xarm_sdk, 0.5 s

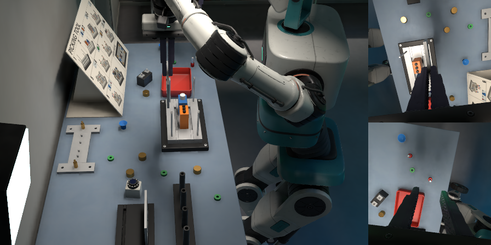R 400 -360 231, 0 0 -100, -98 -20 0, 42. L 415 107 277, 0 1 -100, 98 19 0, 5. Base. Camera 236 1133 981, 9 -75 -65, -99 -14 2
right.set_servo_cartesian([400.1, -359.9, 230.9, 180.0, -0.1, -78.6])
right.set_gripper_position(281)
left.set_servo_cartesian([414.9, 107.3, 277.4, 179.9, -0.4, 101.1])
left.set_gripper_position(34)
base.move(0.0, 0.0, 0.0)

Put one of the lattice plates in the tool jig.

right.set_servo_cartesian([400.0, -359.9, 231.1, 180.0, 0.0, -78.6])
left.set_servo_cartesian([403.0, 30.5, 207.6, 179.9, -0.1, 101.1])
left.set_gripper_position(0)
base.move(-0.2, 0.0, 0.0)
